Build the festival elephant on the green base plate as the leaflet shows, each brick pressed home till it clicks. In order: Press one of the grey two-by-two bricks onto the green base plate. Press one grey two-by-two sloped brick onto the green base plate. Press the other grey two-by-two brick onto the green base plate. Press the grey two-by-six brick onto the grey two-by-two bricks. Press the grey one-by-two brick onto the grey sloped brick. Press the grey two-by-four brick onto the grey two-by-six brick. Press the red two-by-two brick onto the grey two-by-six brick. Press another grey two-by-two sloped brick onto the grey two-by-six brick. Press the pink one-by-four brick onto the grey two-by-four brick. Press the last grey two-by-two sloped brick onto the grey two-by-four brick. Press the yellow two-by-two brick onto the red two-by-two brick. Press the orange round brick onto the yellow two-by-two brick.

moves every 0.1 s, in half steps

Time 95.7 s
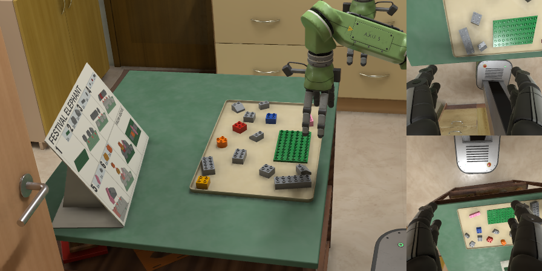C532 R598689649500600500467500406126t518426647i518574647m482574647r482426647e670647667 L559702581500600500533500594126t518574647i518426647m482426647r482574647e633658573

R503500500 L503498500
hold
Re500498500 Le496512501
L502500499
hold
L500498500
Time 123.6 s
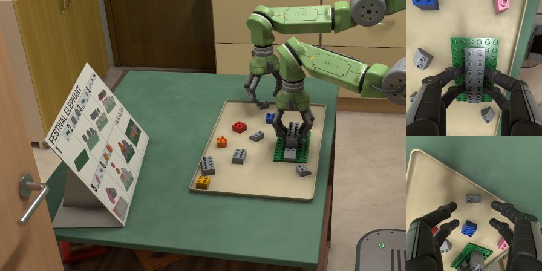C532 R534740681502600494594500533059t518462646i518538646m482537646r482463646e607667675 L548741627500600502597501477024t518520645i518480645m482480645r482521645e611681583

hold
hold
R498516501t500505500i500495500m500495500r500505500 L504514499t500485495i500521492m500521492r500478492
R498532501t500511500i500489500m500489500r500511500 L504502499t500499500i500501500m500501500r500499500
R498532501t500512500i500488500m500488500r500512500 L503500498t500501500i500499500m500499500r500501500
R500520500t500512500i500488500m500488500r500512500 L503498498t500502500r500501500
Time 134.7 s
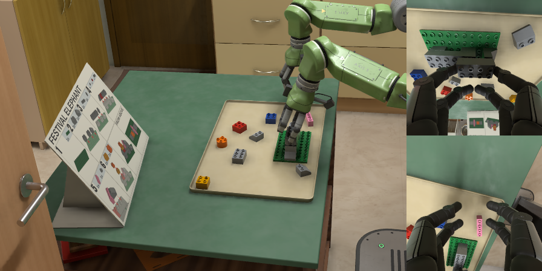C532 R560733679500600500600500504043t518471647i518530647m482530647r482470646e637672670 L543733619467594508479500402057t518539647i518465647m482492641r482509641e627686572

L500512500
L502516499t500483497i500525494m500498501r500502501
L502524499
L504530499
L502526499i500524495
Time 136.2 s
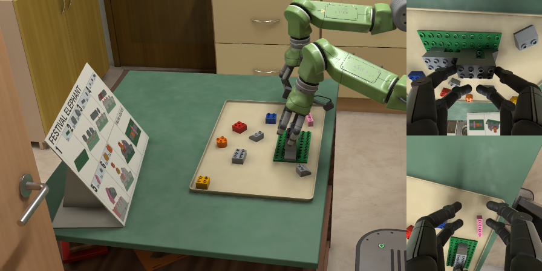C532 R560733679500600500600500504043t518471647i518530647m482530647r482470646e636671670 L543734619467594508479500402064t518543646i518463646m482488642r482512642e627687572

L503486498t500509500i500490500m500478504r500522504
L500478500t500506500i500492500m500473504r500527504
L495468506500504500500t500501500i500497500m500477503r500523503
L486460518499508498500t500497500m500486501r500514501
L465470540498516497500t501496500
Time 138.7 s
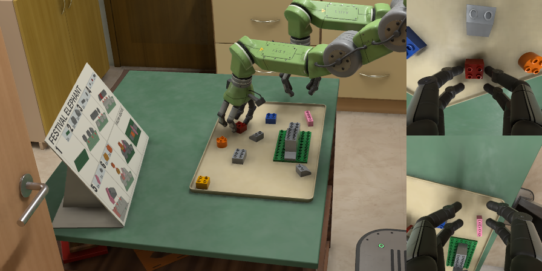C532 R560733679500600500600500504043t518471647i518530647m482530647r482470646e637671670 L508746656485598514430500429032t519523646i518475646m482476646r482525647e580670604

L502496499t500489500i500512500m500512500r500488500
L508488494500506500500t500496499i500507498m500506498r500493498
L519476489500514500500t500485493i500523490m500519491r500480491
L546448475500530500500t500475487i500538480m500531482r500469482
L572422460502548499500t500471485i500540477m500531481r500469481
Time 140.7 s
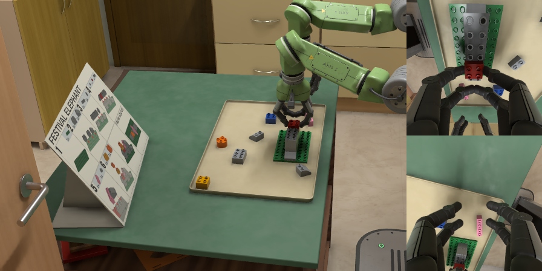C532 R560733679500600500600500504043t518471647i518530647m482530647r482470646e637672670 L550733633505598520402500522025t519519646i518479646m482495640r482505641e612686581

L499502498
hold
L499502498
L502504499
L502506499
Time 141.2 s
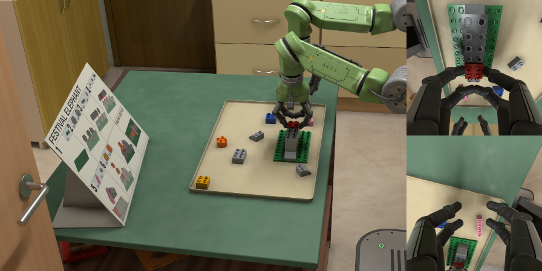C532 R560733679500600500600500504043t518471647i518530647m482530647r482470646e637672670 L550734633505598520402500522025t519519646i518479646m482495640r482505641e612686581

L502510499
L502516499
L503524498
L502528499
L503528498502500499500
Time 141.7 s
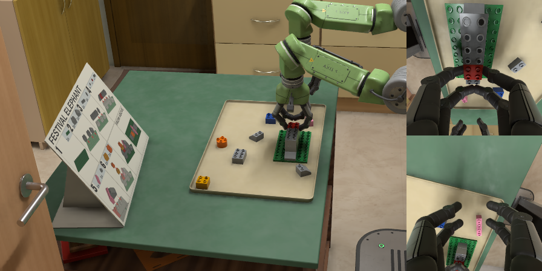C532 R561733679500600500600500504043t518471647i518530647m482530647r482470646e636672670 L549736633504598520402499522024t519518645i518477645m482495640r482505641e612686581

hold
hold
L504514499t500478491i500534486m500518490r500481490
L506502498t500492497i500513497m500507497r500493497
L504500499t500501500i500500501m500499500r500501500
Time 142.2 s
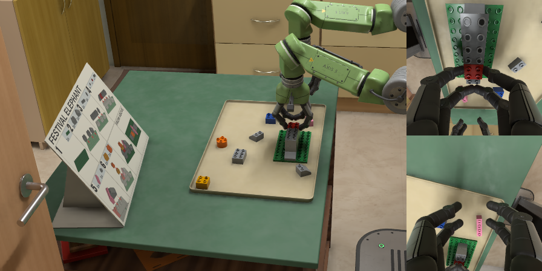C532 R560733679500600500600500504043t518471647i518530647m482530647r482470646e637672670 L549735633504598520402500522026t519519646i518477646m482495641r482506641e612686581

L503500498i500499500
L504498499t500501500i500499500m500499500r500501500
L504496499t500502500i500499500m500498500r500501500
L503488500t500505500i500495500m500492501r500508501
L497476500500496500500t500514500i500488500m500480503r500520503
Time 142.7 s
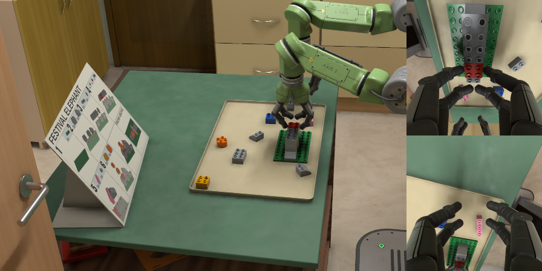C532 R560733679500600500600500504043t518471647i518530647m482530647r482470646e637672670 L550734633505598521402500522035t519524646i518473646m482489642r482511642e612686581

L484454504498484501500t500517500i500485500m500474504r500526504
L468442511496468501500t500512501i500489501m500478504r500522504
L448452520493448500500t500505501i500496500m500486502r500514502
L431476525489434498500m500493501
L423508526489426498500
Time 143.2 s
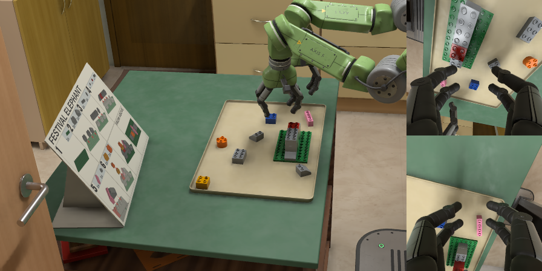C532 R560733679500600500600500504043t518471647i518530647m482530647r482470646e637672670 L537724637498599515402501482060t519538647i518462646m482464646r482536646e603681587

L421534527489424498500r500502500
L425564526490428497500m500499500
L435576522493436497500
L456564514494456499500m500499500
L476538508498474501500
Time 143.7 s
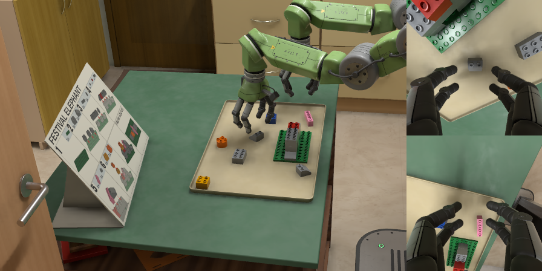C532 R560733679500600500600500504043t518471647i518530647m482530647r482470646e637672670 L521739643496600505424501435060t519538647i518462646m482463646r482538646e589676597

L494516502
hold
L503500498
L502500499500500500500
hold
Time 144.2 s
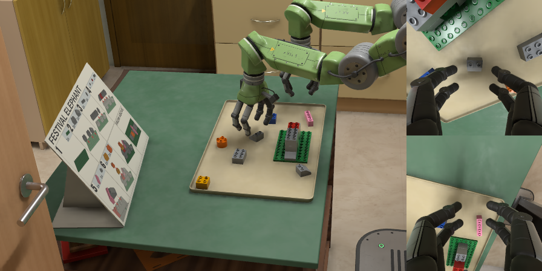C532 R560733679500600500600500504043t518471647i518530647m482530647r482470646e637672670 L520741643495600506426500433060t519538647i518462646m482463646r482538646e588676597

hold
L500514500t500497500i500503500m500503500r500497500
L498528501498502501500t500491500i500508500m500508500r500492500
L500530500t500488500i500512500m500512500r500488500
L501520502t500488500i500512500m500512500r500488500
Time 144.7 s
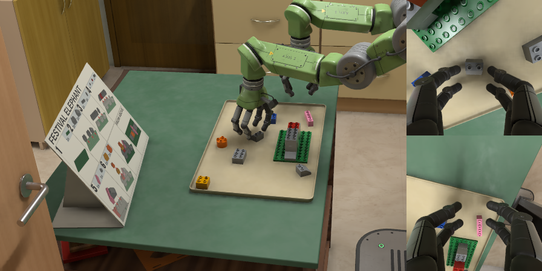C532 R560733679500600500600500504043t518471647i518530647m482530647r482470646e637672670 L520746643495600505426500433042t519528647i518470646m482471646r482530646e587676598

Lt500487500i500512500m500512500r500488500
Lt500488500i500511500m500511500r500488500
L508490497500506500500t500494500i500511500m500510500r500489500
L518478497500514500500t500494498i500508498m500506498r500494498
L539454496500532500500t500483492i500525489m500519491r500481491
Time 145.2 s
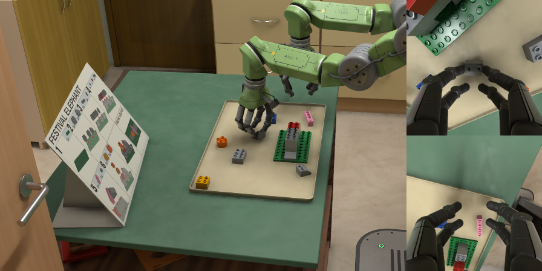C532 R560733679500600500600500504043t518471647i518530647m482530647r482470646e637672670 L522744643495600505421500439027t519520648i518477648m482485645r482515645e589677597

L561430496500552500500t500472485i500538478m500531481r500470481
L580416494499566498500t500470484i500541476m500531481r500470481
L587414494499574498500t500468483i500544475m500525485r500475485
L587428494499576498500t500469484r500476486
L584448494499574498500
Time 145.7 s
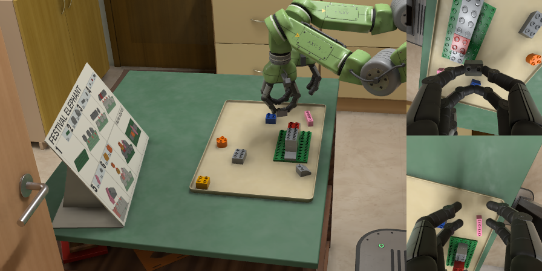C532 R560733679500600500600500504043t518471647i518530647m482530647r482470646e637672670 L542725642498600507400499494024t519519646i518478646m482495641r482505641e601679592

L571472496498562497500
L552492497498546497500
L530508498499526496500
L513520498500512497500
L503538498
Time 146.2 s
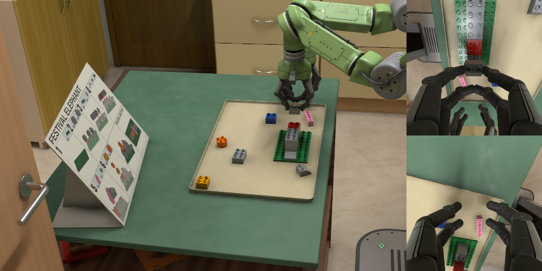C532 R560733679500600500600500504043t518471647i518530647m482530647r482470646e637672670 L551725641502600506403500522024t519519646i518478646m482495641r482505641e607680589

L502552499
L502546499
L502528499
L502512499
hold
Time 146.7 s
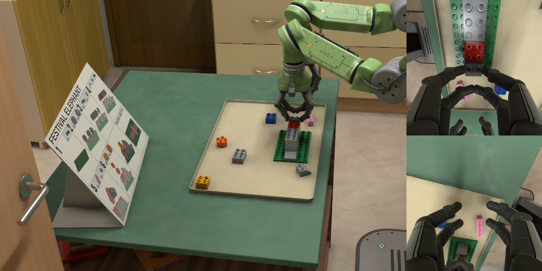C532 R560733679500600500600500504043t518471647i518530647m482530647r482470646e637672670 L551734641502600506403501522024t519519646i518478646m482495641r482505641e608683588

hold
hold
L500500497
L500502497
L500502497
L500502497
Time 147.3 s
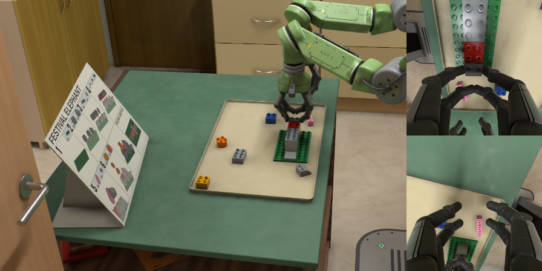C532 R560733679500600500600500504043t518471647i518530647m482530647r482470646e637672670 L551734641502600506403501522024t519519646i518478646m482495641r482505641e608683588

L502504499
L502506499
L502510499
L502516499
L502524499
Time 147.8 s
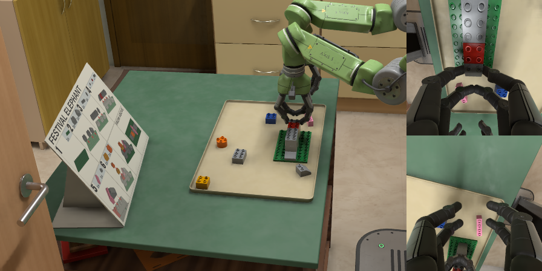C532 R560733679500600500600500504043t518471647i518530647m482530647r482470646e637672670 L551736641502600506403500522024t519518646i518478646m482495641r482505641e608684588

L502528499
L503528498
L503526498
hold
Li500544477
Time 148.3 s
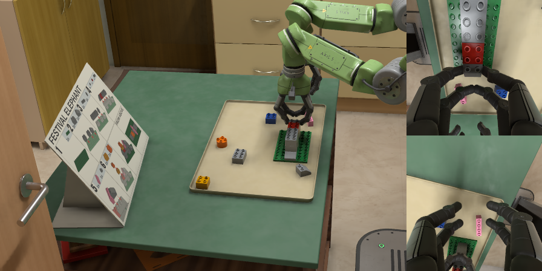C532 R561733679500600500600500504043t518471647i518530647m482530647r482470646e636672670 L551736641501600505403500522024t519517645i518477645m482495641r482505641e608684588

L503522498t500477490i500535485m500519489r500481489
L505512497t500492497i500513497m500507497r500493497
L505502497t500501500i500501500m500499500r500501500
L503500498t500501500i500499500
L503498498t500501500i500499500m500499500r500501500
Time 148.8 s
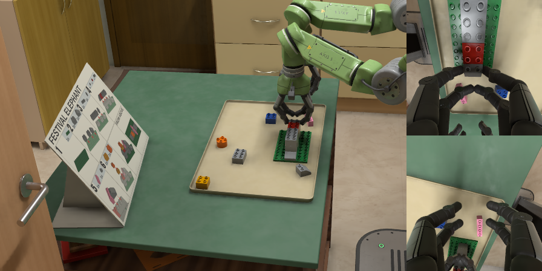C532 R560733679500600500600500504043t518471647i518530647m482530647r482470646e636672670 L551736641502600505403501522029t519520646i518475646m482493641r482507642e608684588

Lt500502500i500499500m500498500r500502500
L503494498503500500500t500506500i500495500m500492501r500508501
L502486499t500508500i500493500m500485503r500515503
L500476497i500495501m500484504r500515504
R503502493 L497460492502496499500t500503501i500499501m500487504r500512504
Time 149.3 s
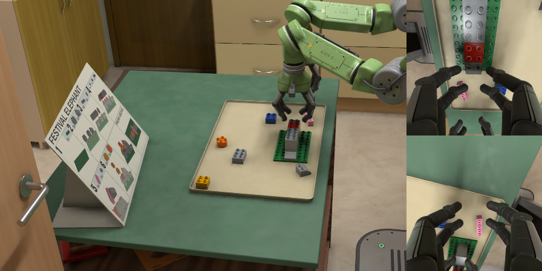C532 R560733679500600500600500504043t518471647i518530647m482530647r482470646e637672670 L551733641502600507403501522043t519528646i518469646m482479645r482521645e608683588

R504508482 L489448478502488499500i500503500r500508502
R511516457 L471458449504474499500i500504500m500496501
R518524436 L454478419507458500500t500499500
R521528423501498502500 L442492399510446500500
R518526426 L437498388511442502500m500499500
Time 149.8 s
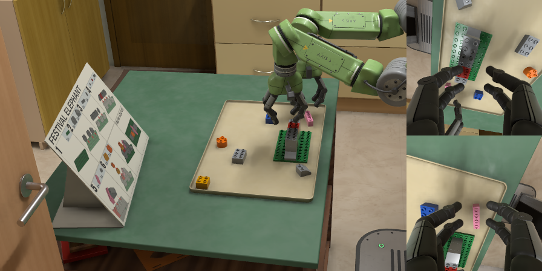C532 R564739666500600500600500505043t518471647i518530647m482530647r482470646e640674669 L541725623499599514401501490039t519527647i518472647m482473646r482527646e608681582

R513520446500500500500 L434500385510440503500
R508512470 L434500385510438503500
R505504489 L433500386509438506500
R503502498 L433500386507438507500
R503500500 L434498387506438508500
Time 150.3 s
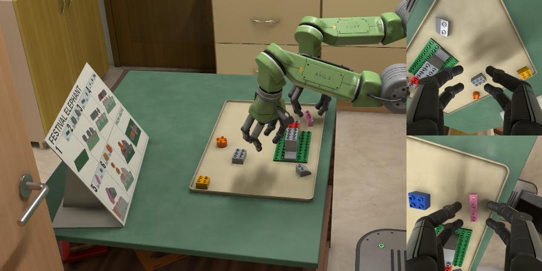C532 R565741660500600500600500505043t518471647i518530647m482530647r482470646e641675668 L523726594487597519420501440039t519527647i518473647m482473646r482527646e607682575

L434498387507438510500
L434500387507438510500
L434504387505438511500
L439520394503442510500
L446534408500448510500
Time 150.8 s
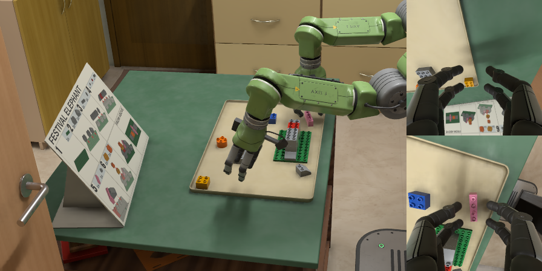C532 R565741660500600500600500505043t518471647i518530647m482530647r482470646e642675668 L506728566471595513462501408039t519527647i518473647m482473646r482527646e601681569

L463536438500464507500
L478526466499480506500
L493514487498492504500
hold
hold
